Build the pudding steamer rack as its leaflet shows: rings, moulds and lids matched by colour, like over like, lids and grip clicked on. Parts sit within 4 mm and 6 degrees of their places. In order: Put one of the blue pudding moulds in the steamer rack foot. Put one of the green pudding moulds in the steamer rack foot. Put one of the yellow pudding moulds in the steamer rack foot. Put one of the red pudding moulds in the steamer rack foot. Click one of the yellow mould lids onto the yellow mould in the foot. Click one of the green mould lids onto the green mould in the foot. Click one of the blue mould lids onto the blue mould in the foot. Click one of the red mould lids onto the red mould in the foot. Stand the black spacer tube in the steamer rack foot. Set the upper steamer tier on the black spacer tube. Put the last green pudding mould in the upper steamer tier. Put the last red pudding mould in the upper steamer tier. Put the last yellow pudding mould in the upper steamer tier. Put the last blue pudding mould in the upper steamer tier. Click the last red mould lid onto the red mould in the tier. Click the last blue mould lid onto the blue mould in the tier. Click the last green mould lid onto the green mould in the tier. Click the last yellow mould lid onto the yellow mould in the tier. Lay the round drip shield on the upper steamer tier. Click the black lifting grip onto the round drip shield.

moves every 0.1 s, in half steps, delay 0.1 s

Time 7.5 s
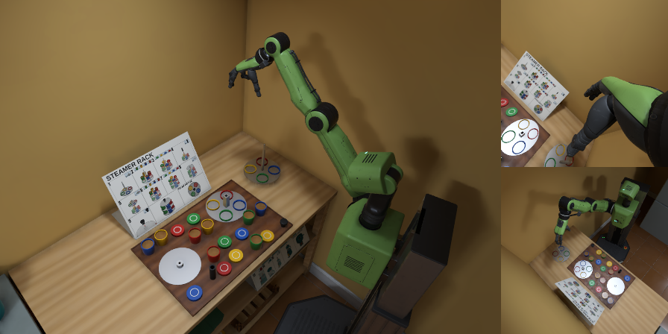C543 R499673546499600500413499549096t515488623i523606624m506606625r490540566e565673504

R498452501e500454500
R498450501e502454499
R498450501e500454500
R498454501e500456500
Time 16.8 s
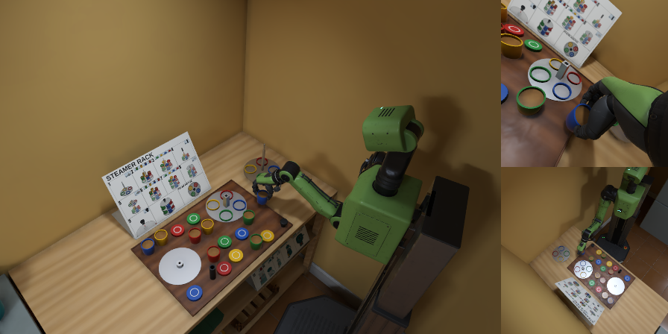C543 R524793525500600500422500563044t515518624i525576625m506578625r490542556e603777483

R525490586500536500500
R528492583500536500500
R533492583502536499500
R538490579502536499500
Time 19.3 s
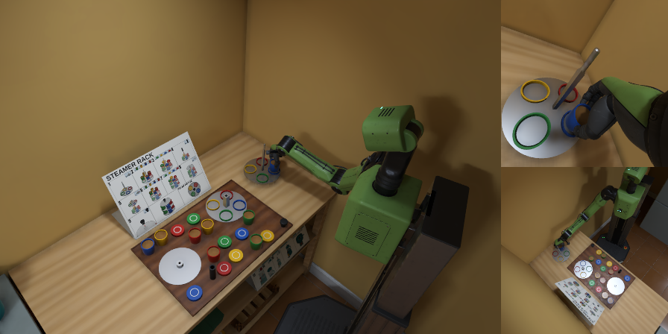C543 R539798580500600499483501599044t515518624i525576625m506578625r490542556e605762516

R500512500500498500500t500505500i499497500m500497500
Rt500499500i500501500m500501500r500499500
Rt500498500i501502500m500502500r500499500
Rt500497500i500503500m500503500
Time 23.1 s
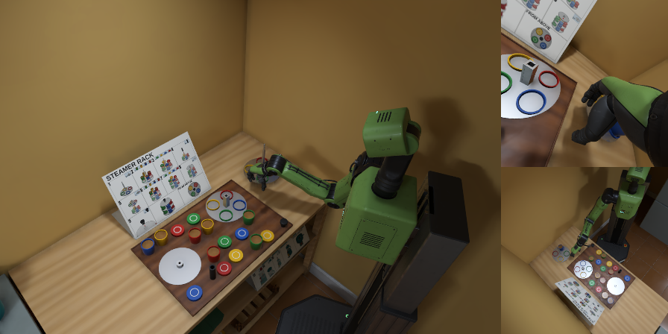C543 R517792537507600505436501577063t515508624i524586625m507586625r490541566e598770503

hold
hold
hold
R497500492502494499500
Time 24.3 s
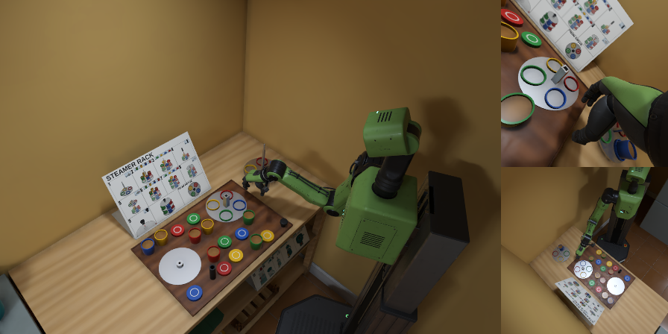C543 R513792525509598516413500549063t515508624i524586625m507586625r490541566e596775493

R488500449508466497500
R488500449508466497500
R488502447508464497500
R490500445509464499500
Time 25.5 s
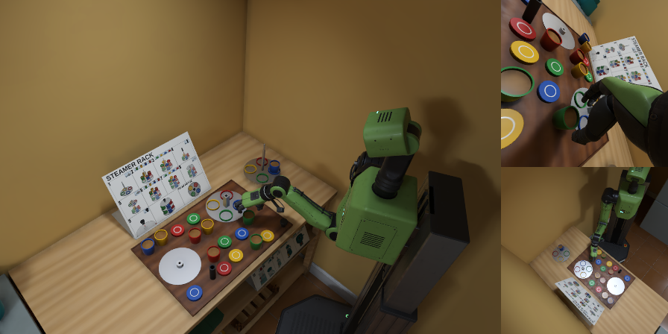C543 R509792499497594534401500490063t515508624i524586625m507586625r490541566e595779469

hold
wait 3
R500514500
R500530500
R500542500
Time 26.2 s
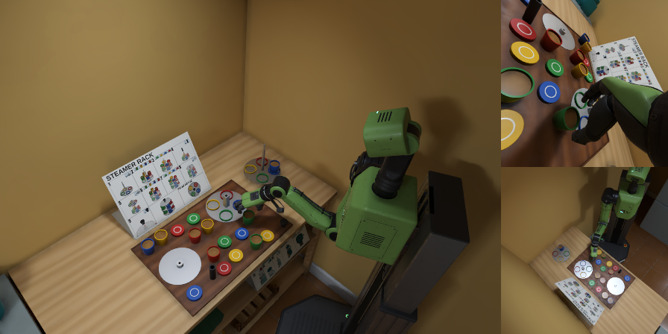C543 R509793499497594534401500490063t515508624i524586625m507586625r490541566e596779469

R500544500
R500536500
R502524499
R502512499
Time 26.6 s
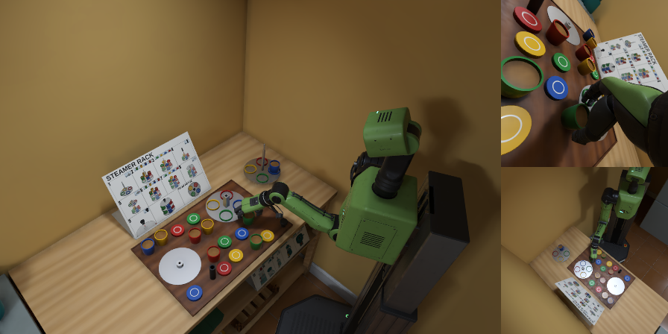C543 R509801499497594534401500490063t515508624i524586625m507586625r490541566e599780468

hold
hold
Rt500505500i500495500m500496500
Rt500512500i500487500m500488500
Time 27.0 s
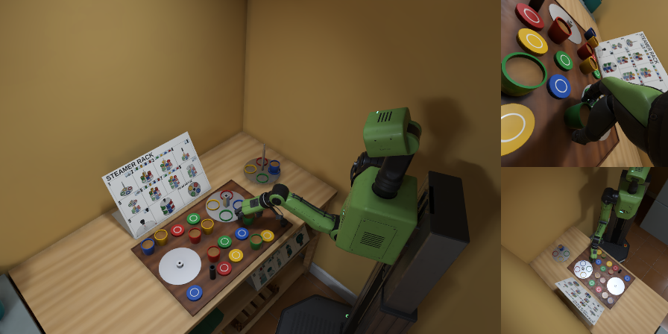C543 R509803499497594534401500490062t515508624i524586625m507585625r490541566e600780468

Rt500512500m500488500
Rt500499500i500501500m499500500
Rt501506499i499500500m500499499r500500499
Rt501515498i499495499m500495498r500500497
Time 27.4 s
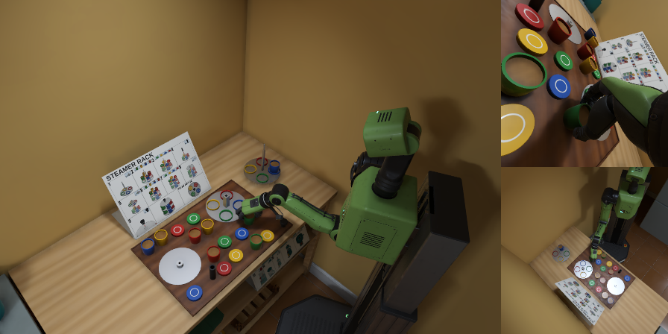C543 R509803499497594534401500490050t515514625i524578625m506579625r490541566e600780468

Rt502522496i499490498m500490497
Rr500500497
Rt501521496i499488499m499488498r500500497
Ri499488499
Rr500500497
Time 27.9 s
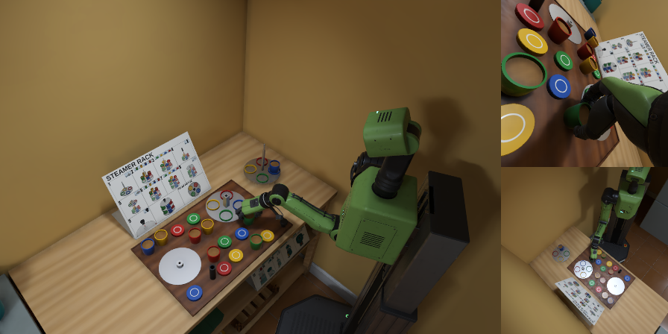C543 R509803499497594534401500490045t515517624i524577625m506578625r490541562e600780468

R500496500m500489497
R500482500r500501497
R499466506
R497460530500510500500
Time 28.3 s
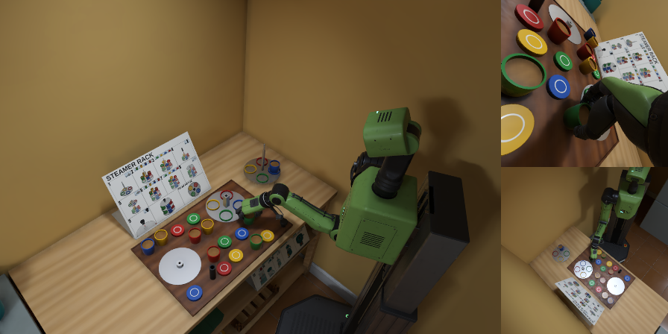C543 R509802499497594534401500490045t515517624i524576626m506577625r490541559e599780468

R496464560500520500500r500501498
R499474587500530500500
R504486601500536500500
R509490605500538500500
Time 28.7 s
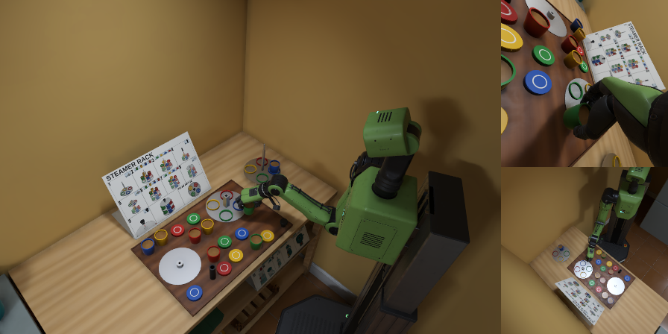C543 R508795510501594534400500503045t515517624i524576626m506577625r490542556e596778478

R514490601500538500500
R518490600501538502500
R524492598503538500500
R528490596502536499500
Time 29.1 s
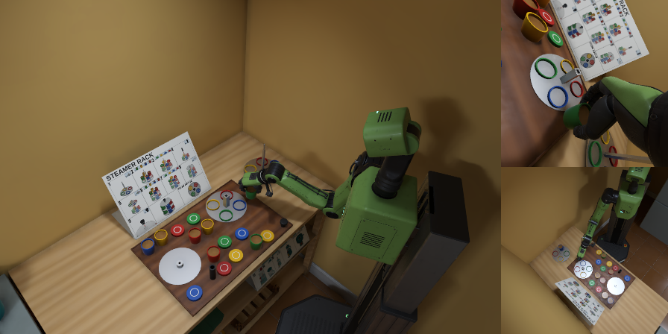C543 R511793531510594532405500530045t515517624i524576626m506577625r490542556e596774495

R530490592502538499500
R533490587500538500500
R536492583500538500500
R539498578502536499500
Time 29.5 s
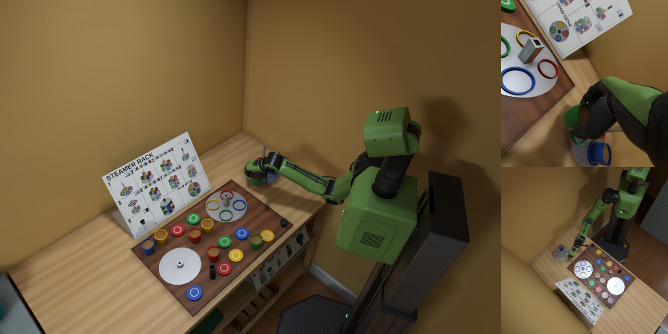C543 R517792550519594528417500555045t515517624i524576626m506577625r490542556e597768508

R537506572503530500500
R527522547
R514530519
R505522504
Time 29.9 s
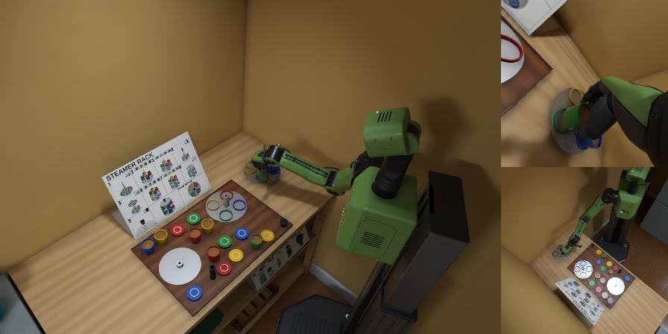C543 R524794564524594524430500571045t515517624i524576626m506577625r490542556e599763515

hold
hold
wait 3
Rt500522496r500501500
R500500500500500500500
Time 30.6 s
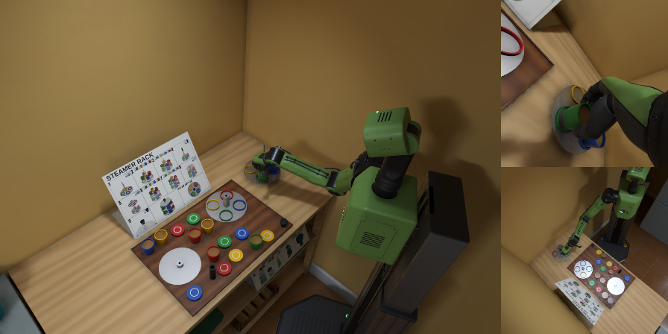C543 R524796565524594524429500571045t515517624i524576626m506577625r490542556e600764515

hold
hold
R499508498
R499518498500498500500
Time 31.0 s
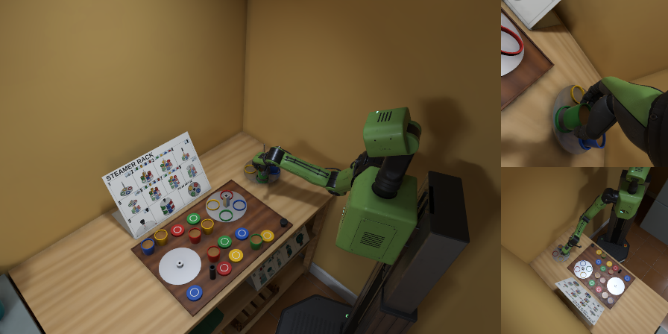C543 R524797565524594524429500571045t514517624i524576626m506577625r490543556e600764515

R500524500
R500522500500496500500t501517497i499492498m500492498
R500514500t500506500i500497500m500497500
Rt500499500i500501500m500501500
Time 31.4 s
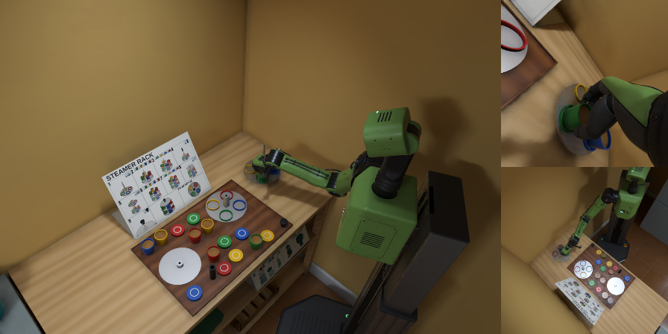C543 R524801565524594524428500569045t514516624i524576625m506577625r490543556e600765514

Rt500498500i500502500m500502500
Rt500497500i500503500m500503500
R500502500t500496500i500504500m500504500
Rt501494500i500507500m500506500r500498504
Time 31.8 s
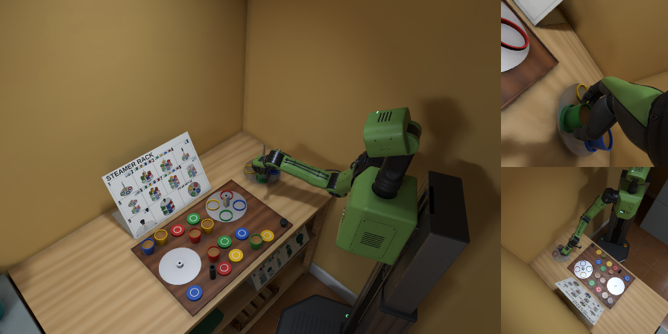C543 R524801565523594524428500569050t514514625i524578625m506579625r490543556e601765514

Rt501496500r500497506
Rr500498507
Rr500499506
hold
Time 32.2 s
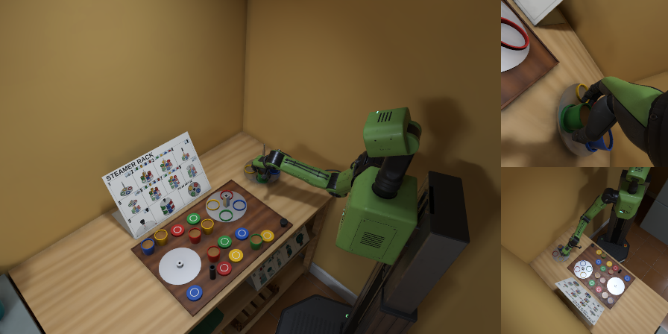C543 R524802565523594524428500569061t515509625i524585625m506585625r490541561e601765514

hold
R499482498500504500500r500500501
R491466494r500500501
R465462479497496502500
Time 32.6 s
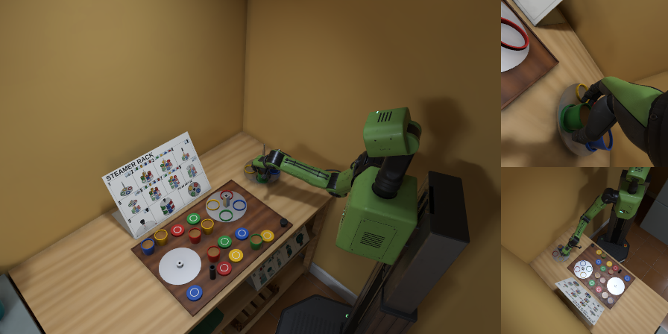C543 R524800565524594524428500570062t515508625i524585625m506585625r490540565e600765514

R438470459494488505500
R422478443492480506500
R416486435493476507500
R417490430491476509500
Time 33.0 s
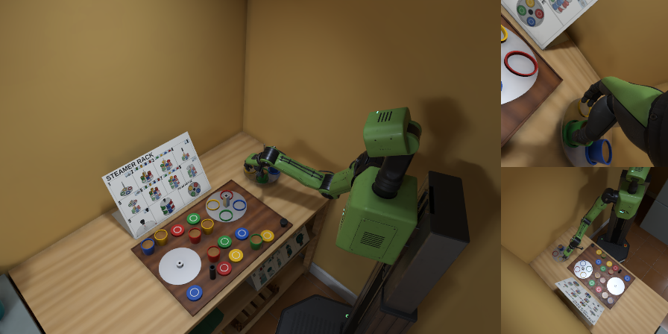C543 R513794557519596522423501564062t515508625i524585625m506585625r490540566e591765510

R420490427490476507500
R424490422491476504500
R426490418489478505500
R431490415490478507500
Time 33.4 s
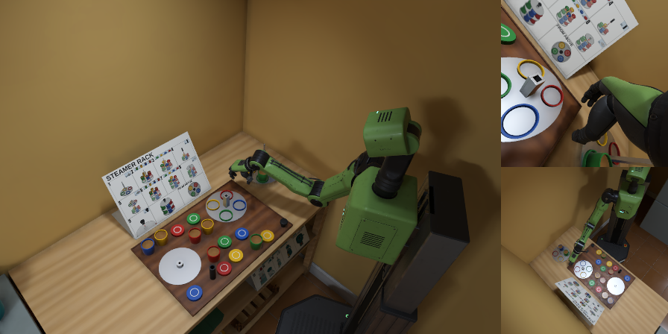C543 R496792542511598519413501550062t515508625i524585625m506585625r490540566e579767501

R434490412490478507500t500499500
R437490410491478504500
R440490407491478504500
R445492404490478503500
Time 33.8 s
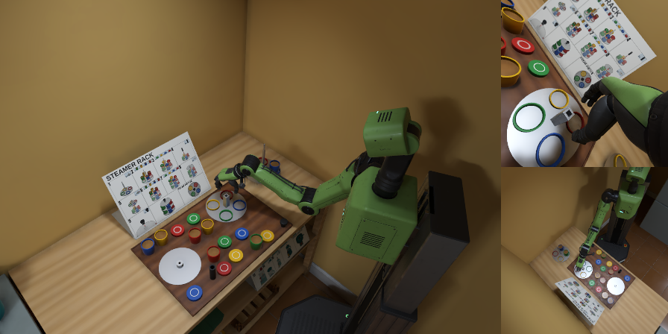C543 R482790524505599513406500535062t515508625i524585625m506585625r490540566e568767490

R448490402490478503500i500501500m501501500
R453490401490478503500
R457492400490478503500m500501500
R463498401490478503500
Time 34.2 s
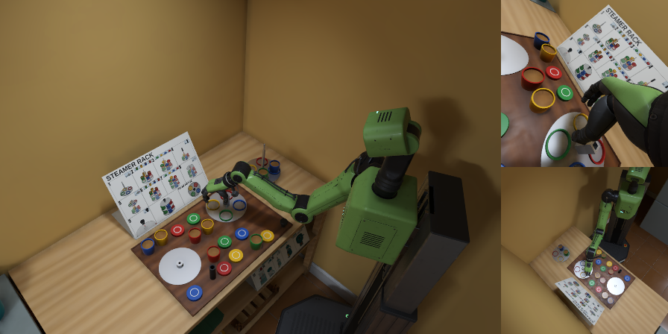C543 R472788504502600506402500519063t515508625i524586625m507586625r490540566e560765478

R469506409491482501500
R480520442494488502500
R492530476
R500526493
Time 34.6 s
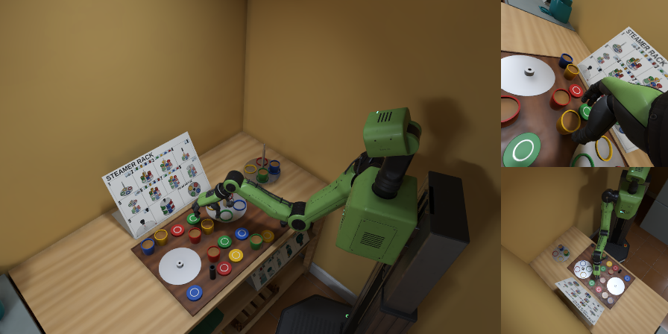C543 R465789486500600501400500506063t515508625i524586625m506586625r490540566e556764469

R500510497
hold
hold
hold
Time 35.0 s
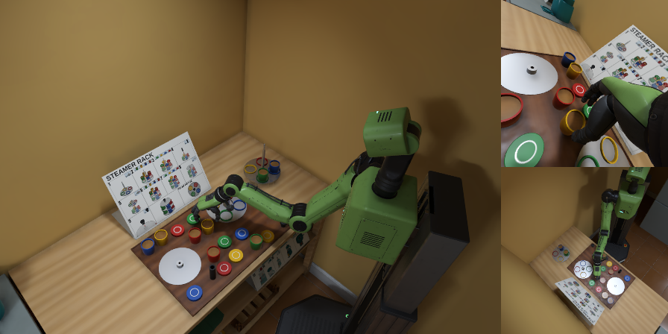C543 R465792485500600500400500506063t515508625i524586625m506586625r490540566e557764468

hold
hold
R500514500500502500500
R500528500
R501540502
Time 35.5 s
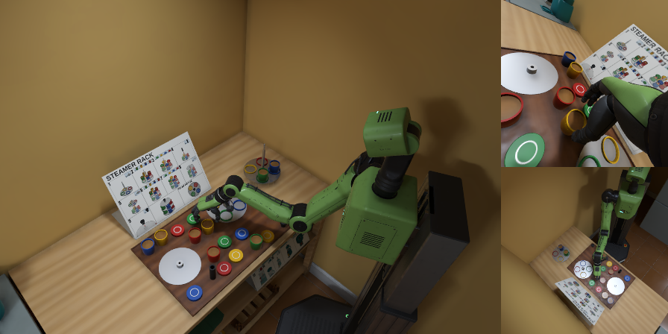C543 R465794485500600500400500507063t515508625i524586625m506586625r490540566e557765468

R501540502500502500500
R500534500
R500524500
R500512500
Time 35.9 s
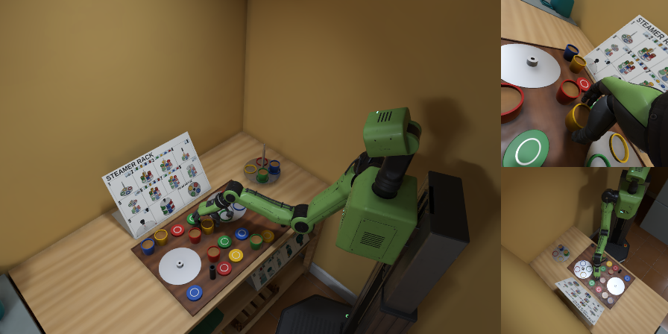C543 R465802485500600500400500508063t515508625i524586625m506586625r490540566e559766468

hold
hold
Rt500503500i499496500m500496500
R500500500t500511500i499488500m500488500
Rt500511500i500488500m500488500
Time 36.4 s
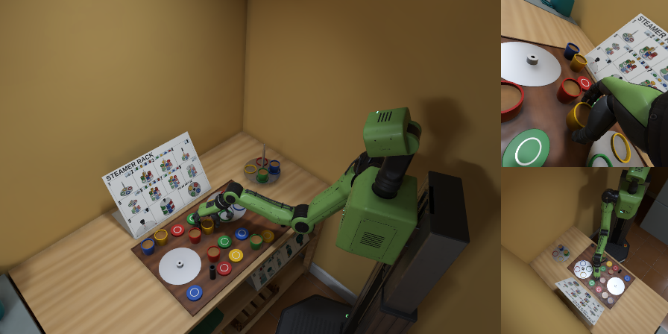C543 R465803485500600500400500508060t515509625i524584625m506584625r490540566e559766468

Rt500511500i500493500m500493500
Rt500502500i500499500m500499500
Rt501510498i499495499m500495498r500500498
Rt502518496i499491498m500491497r500500497
Rt502521496i499490498m500490497
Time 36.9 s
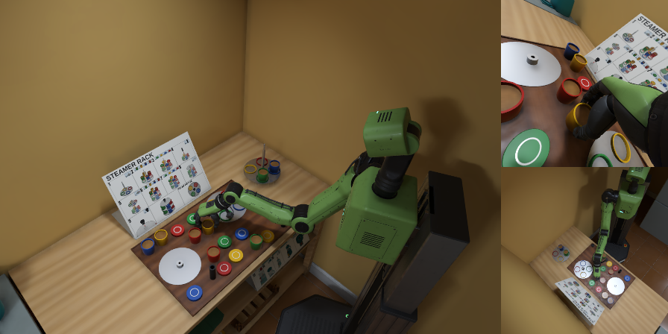C543 R465803485500600500400500508046t515515624i524576625m506577625r490540565e559766468

Rt501523496i499488498m500488497r500500497
Rr500500497
hold
Rr500500497
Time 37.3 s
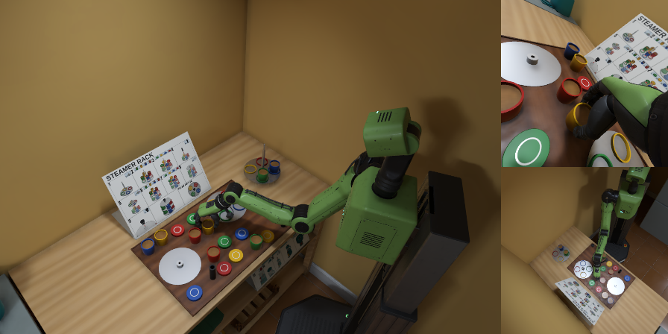C543 R465803485500600500400500508045t515516624i524575625m506576625r490540561e559766468

hold
R500496500
R500482500r500501498
R500462500
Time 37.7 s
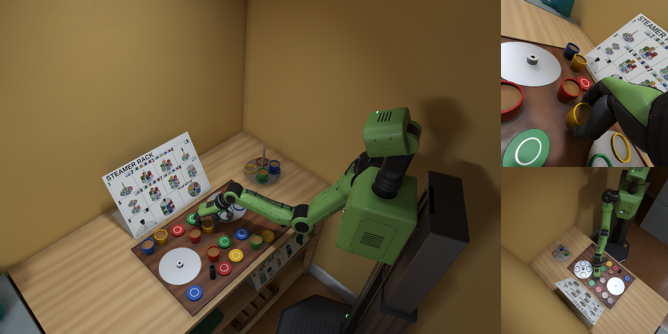C543 R465802486500600500400500508045t515516624i524575625m506576625r490540558e559766468

R500438500500498500500
R498418501r500501499
R499402508
R502400520499504498500
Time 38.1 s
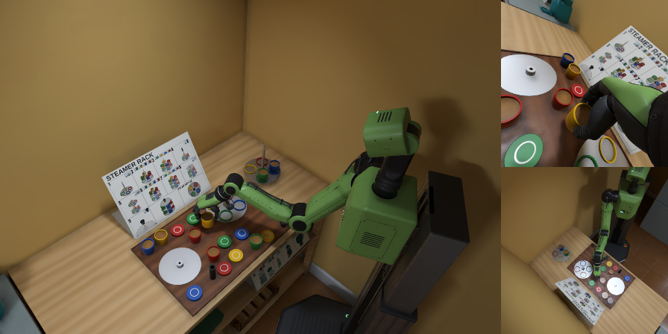C543 R465786486500600500400500507045t515516624i524575625m506576625r490542556e555763469

R508420551500516500500r500501499
R512450581500528500500
R516486597499534498500
R521510604500536500500
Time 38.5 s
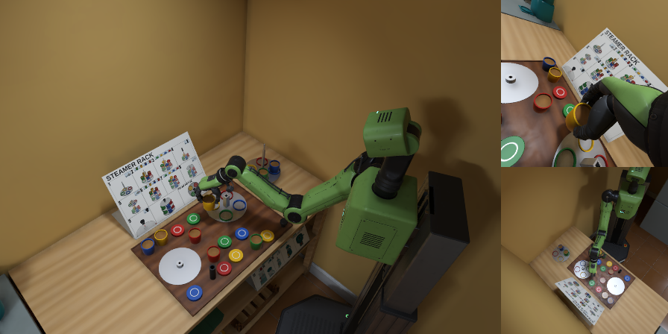C543 R467774498500600500402500521045t515516624i524575625m506576625r490543556e553760475

R525524606500536500500
R529526605500536500500
R535526606500536500500
R541526604500536500500
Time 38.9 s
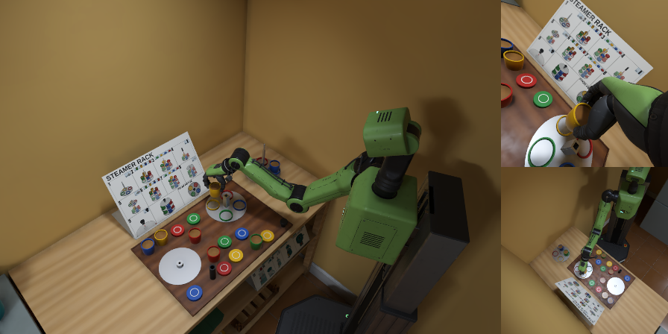C543 R472779520500600500411500546045t515516624i524575625m506576625r490543556e557760488

R545526603500536500500
R546524600500536500500
R550524600500536500500
R555524596501536502500
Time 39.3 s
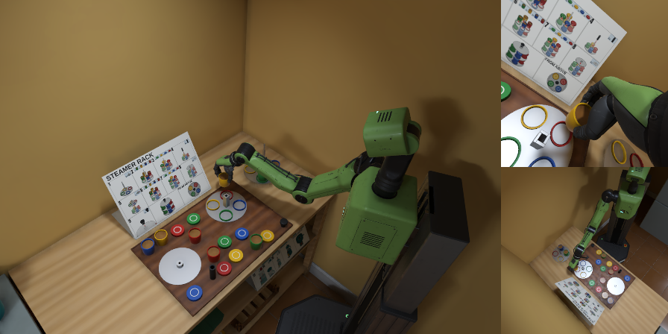C543 R480785541500600499427501568045t515516624i524575625m506576625r490543556e563760500

R561526594503536500500
R564524592502536499500
R566524588500536500500
R569524585500536500500
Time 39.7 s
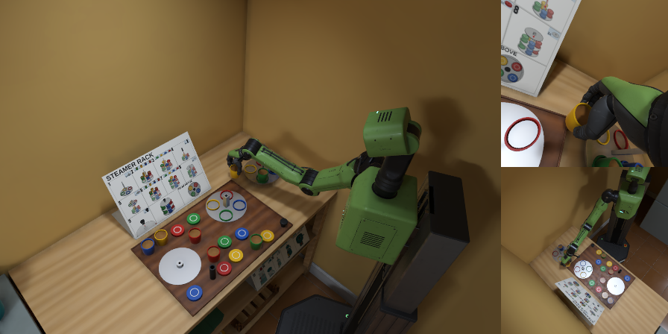C543 R493790561500600500447500585045t515516624i524575625m506576625r490543556e571759509

R569524581502536499500
R567520575500534500500
R556516556500526500500
R539510536502518499500
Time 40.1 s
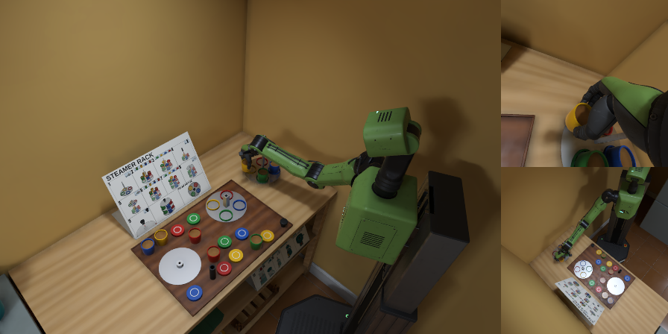C543 R506796577500600500470500595045t515516624i524575625m506576625r490543556e578756517

R522504516
hold
hold
hold
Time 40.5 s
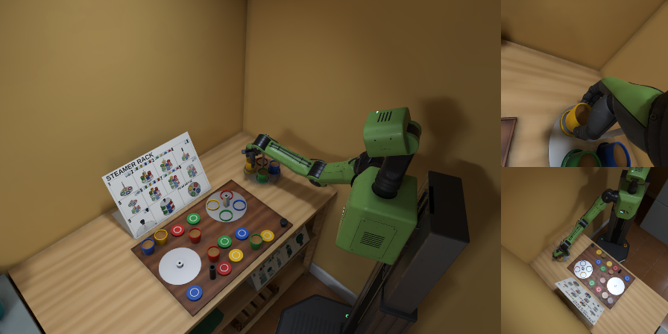C543 R510797580500600500475500597045t515516624i524575625m506576625r490543556e581756519

R500498500
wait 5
R499498498
hold
hold
R499498498
hold
hold
R500502500502498499500
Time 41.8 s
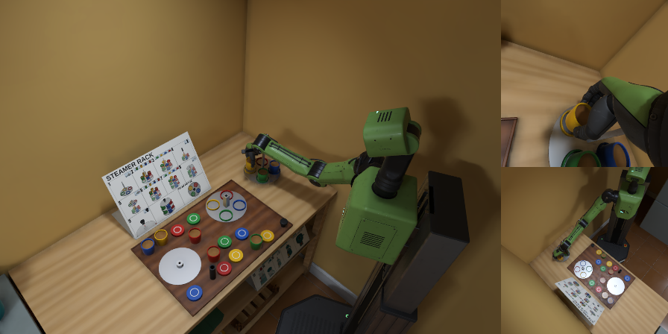C543 R510796580500600500475500597045t515516624i524575625m506576625r490543556e580756519

R498504501502494499500
R498512501502492499500
R498516501502492499500
R500520500
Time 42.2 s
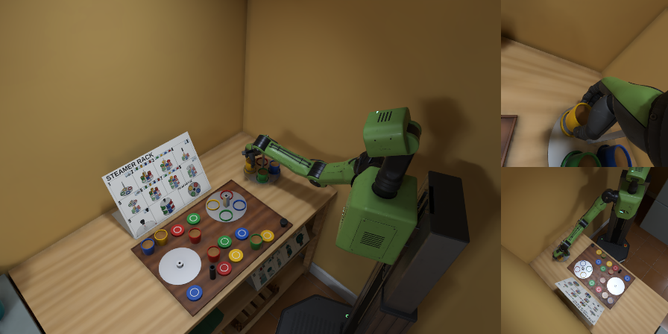C543 R509798580501600501471499596045t515516624i524575625m506576625r490543556e581756519

R500518500500496500500t501517497i499492499m500492498
Rt500506500i500497500m500497500
R500502500t500499500i500501500m500501500
Rt500498500i500502500m500502500
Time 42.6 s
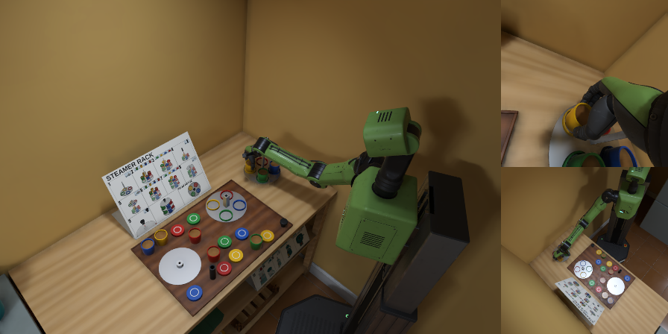C543 R509801581501600502469499595046t515515625i524576626m506576626r490543556e581756518

Rt500497500i500503500m500503500
Rt500496500i500504500m500504500
R502500499t500494500i500507500m500506500r500498504
Rt500496500m500505500r500499505
Rt500499500r500500506
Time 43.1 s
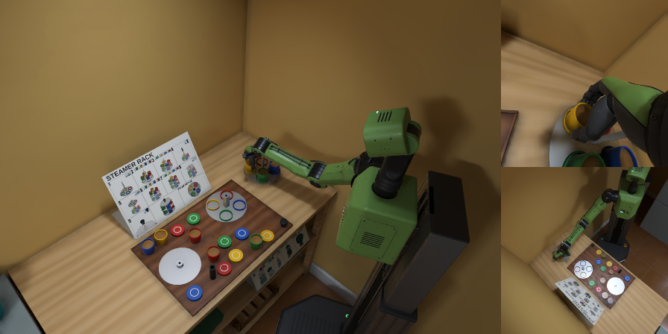C543 R509801581501600502469499595056t515510625i524581626m506581625r490542556e581756518

Rr500499506
hold
Rr500499503
hold
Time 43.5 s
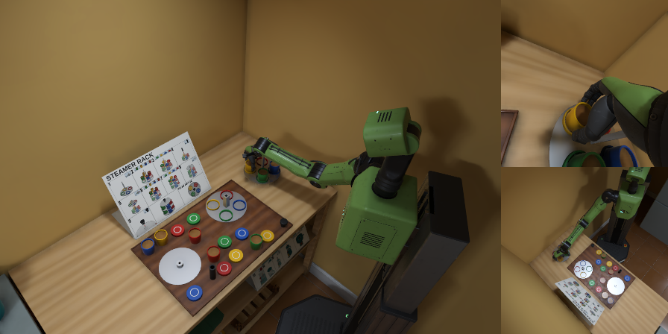C543 R509801580501600502469499595061t515509625i524585625m506584625r490541564e581756518

Rr500500501
hold
R500498500
R499484498500502500500
R495468494
R483460473502492499500
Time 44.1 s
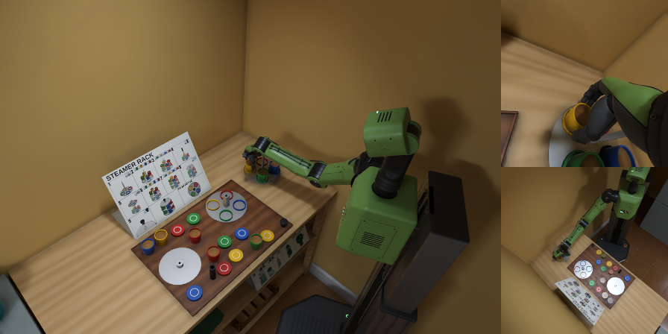C543 R509799580501600502469499595061t515509625i524585625m506584625r490540566e581756519

R472462451502478496500t500499500m500501500
R464470437503470493500
R463478433503466493500
R464482430503466493500
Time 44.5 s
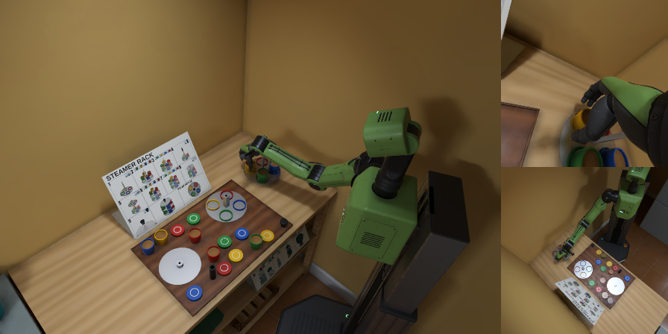C543 R504792570504600504455498589061t515508625i524585625m506585625r490540566e580758516

R467482430503466493500i500501500m500501500
R468482429503466493500
R470482428503464493500
R473482428505464494500
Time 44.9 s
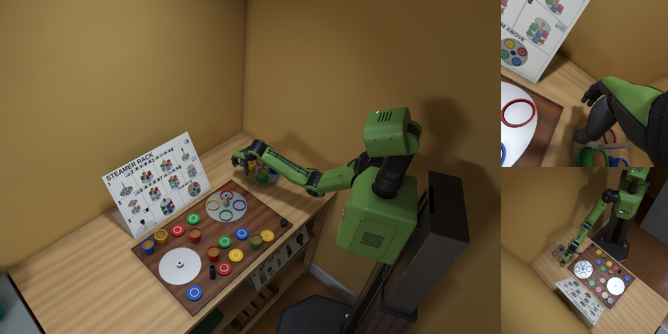C543 R497788556507599508434499575062t515508625i524585625m506586625r490540566e577761510

R477482430504466495500t500499500
R479482431505468496500
R482484434505470496500
R487488448503476498500
